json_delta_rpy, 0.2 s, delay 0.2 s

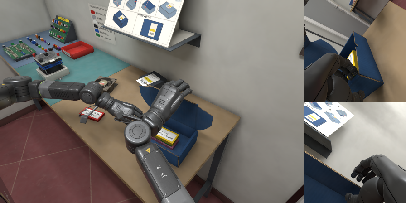R 591 -119 251, 87 6 -50, 50 3 87, 34, tips 15 22 125, 21 71 125, 4 71 125, -13 72 122, -28 74 109. L 511 31 58, 39 -20 -90, -10 96 -25, 30, tips 15 -25 124, 21 -69 126, 4 -69 125, -13 -70 121, -27 -72 110. Base. Camera 167 -395 643, 56 52 -64, 66 -75 -3

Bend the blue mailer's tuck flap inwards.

{"right": {"position": {"x": -0.3, "y": -0.1, "z": 0.2}, "grip": 0.30, "thumb": {"thumb_x": -0.1, "thumb_y": 4.6, "thumb_z": 0.0}, "index": {"index_x": 0.0, "index_y": -3.2, "index_z": -0.1}, "middle": {"middle_x": 0.0, "middle_y": -3.6, "middle_z": 0.4}, "ring": {"ring_x": 0.0, "ring_y": -3.9, "ring_z": 0.0}, "little": {"little_x": 0.1, "little_y": -3.8, "little_z": 0.0}}, "left": {"grip": 0.27, "thumb": {"thumb_x": 0.2, "thumb_y": -2.6, "thumb_z": 0.0}, "index": {"index_x": 0.0, "index_y": 3.7, "index_z": 0.0}, "middle": {"middle_x": 0.0, "middle_y": 3.8, "middle_z": -0.1}, "ring": {"ring_x": 0.0, "ring_y": 3.4, "ring_z": 0.0}, "little": {"little_x": 0.0, "little_y": 3.3, "little_z": 0.0}}}
